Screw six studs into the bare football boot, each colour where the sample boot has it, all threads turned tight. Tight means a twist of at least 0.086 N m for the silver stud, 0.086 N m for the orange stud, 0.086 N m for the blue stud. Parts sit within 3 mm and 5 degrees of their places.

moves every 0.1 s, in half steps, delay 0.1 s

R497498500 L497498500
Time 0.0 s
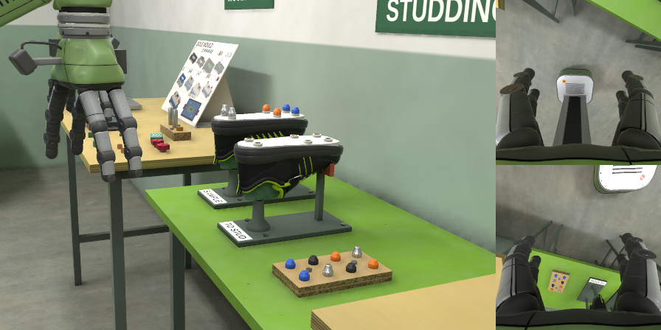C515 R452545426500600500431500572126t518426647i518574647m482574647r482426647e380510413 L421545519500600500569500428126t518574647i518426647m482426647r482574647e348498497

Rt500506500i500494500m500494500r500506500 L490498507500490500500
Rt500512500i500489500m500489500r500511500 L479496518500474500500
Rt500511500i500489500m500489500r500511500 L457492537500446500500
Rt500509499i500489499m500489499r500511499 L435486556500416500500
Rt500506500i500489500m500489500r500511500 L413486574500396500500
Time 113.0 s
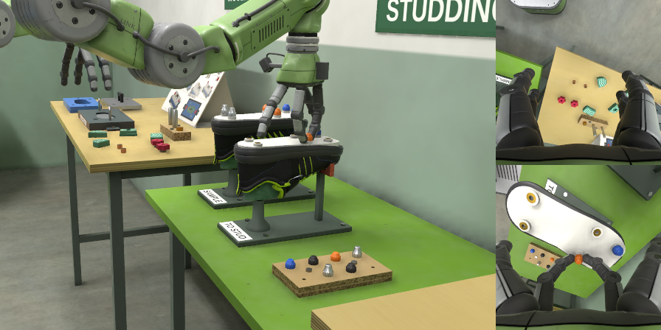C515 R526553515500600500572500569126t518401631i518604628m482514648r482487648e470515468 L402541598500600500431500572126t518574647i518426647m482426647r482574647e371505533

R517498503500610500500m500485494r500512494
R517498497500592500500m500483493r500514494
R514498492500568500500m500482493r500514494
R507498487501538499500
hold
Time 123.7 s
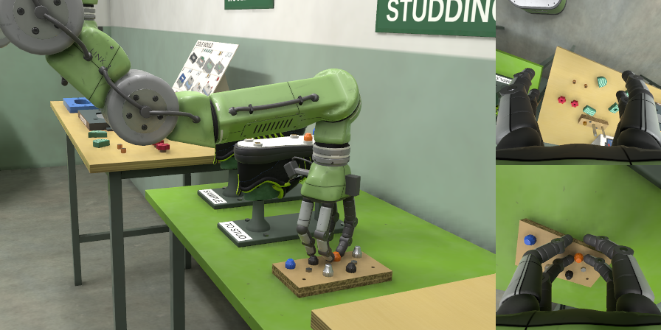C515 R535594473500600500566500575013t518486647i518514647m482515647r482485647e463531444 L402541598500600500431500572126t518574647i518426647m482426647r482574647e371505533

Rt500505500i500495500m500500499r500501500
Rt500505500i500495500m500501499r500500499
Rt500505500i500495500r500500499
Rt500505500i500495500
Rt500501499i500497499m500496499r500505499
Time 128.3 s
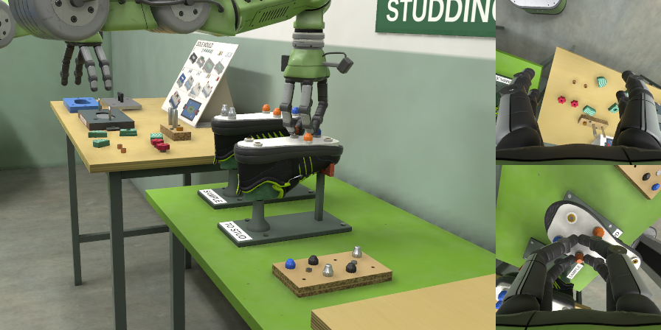C515 R529551521500600500446500416000t518494646i518507646m482515646r482488646e471495470 L402541598500600500431500572126t518574647i518426647m482426647r482574647e371506533

R496502496500522500500
R490502493500546500500
R486502491500578500500
R482502490500602500500
R477502494500614500500
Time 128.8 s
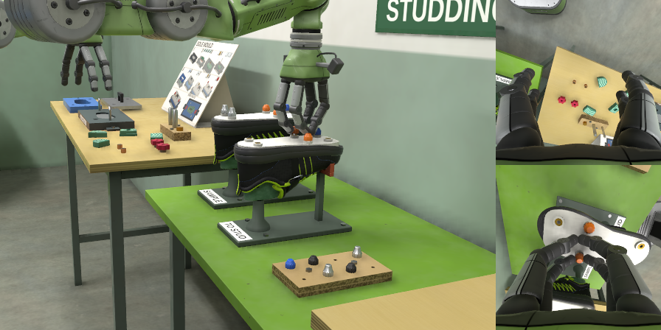C515 R527551520500600501412501452000t518494646i518507646m482515646r482488646e469499469 L402541598500600500431500572126t518574647i518426647m482426647r482574647e371506533

R476502498499616501500
R476502501499616501500
R477502503499616501500
R479502507500616500500
R482502510500616500500
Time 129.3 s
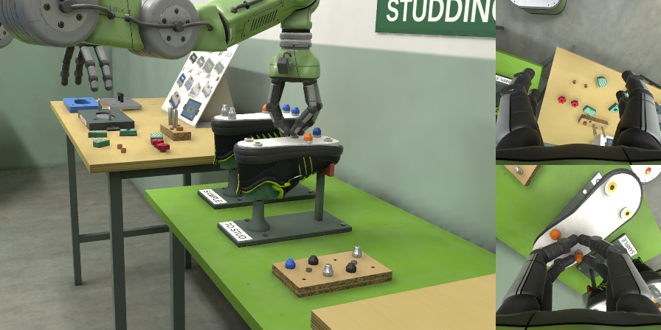C515 R522551520501600500413501549000t518494646i518507646m482514646r482487646e466506469 L402541598500600500431500572126t518574647i518426647m482426647r482574647e371506533

R484502513500616500500
R487502515500616503500
R490502516500616503500
R494502517501616501500
R497502517500616500500
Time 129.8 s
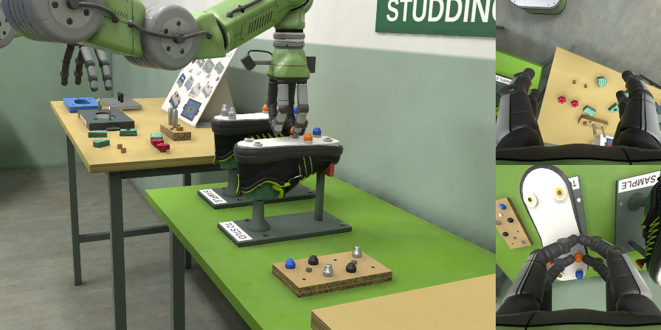C515 R520552524500600500496500600000t518494646i518507646m482514646r482486646e466509472 L402541598500600500431500572126t518574647i518426647m482426647r482574647e371506533

R501502516500616500500m500497499
R506502514501614501500
R507502513501616501500
R510502510501616501500
R511502509500612500500
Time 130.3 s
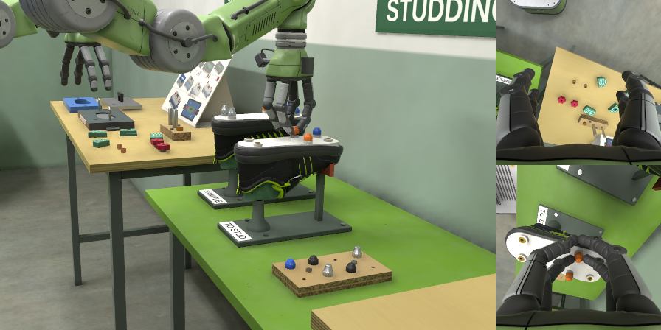C515 R522552527500600500583500556000t518494646i518507646m482514646r482486646e469510475 L402541598500600500431500572126t518574647i518426647m482426647r482574647e371506533

R510502504500594500500
R507502501500568500500
R503502500501538501500
hold
R499500499
